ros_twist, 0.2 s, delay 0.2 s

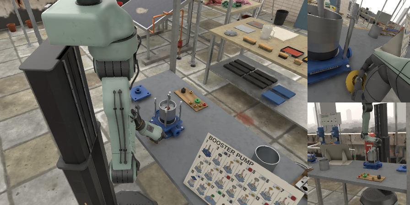R 197 250 40, 6 25 -97, 97 -23 0, 6, tips 22 37 128, 24 73 130, 8 53 77, -13 50 69. Base. Camera 238 -606 1049, -5 76 -65, 100 6 0

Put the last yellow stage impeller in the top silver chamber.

twist: {linear: {x: -0.086, y: 0.122, z: 0.183}, angular: {x: 0.00, y: 0.00, z: 0.38}}
gripper: {position: 0.000}
thumb: {thumb_x: 0.001, thumb_y: 0.013, thumb_z: -0.008}
index: {index_x: 0.004, index_y: -0.015, index_z: -0.009}
middle: {middle_x: 0.000, middle_y: 0.000, middle_z: 0.000}
ring: {ring_x: 0.000, ring_y: 0.000, ring_z: 0.000}
cmd_vel: {linear: {x: 0.000, y: 0.000}, angular: {z: 0.00}}
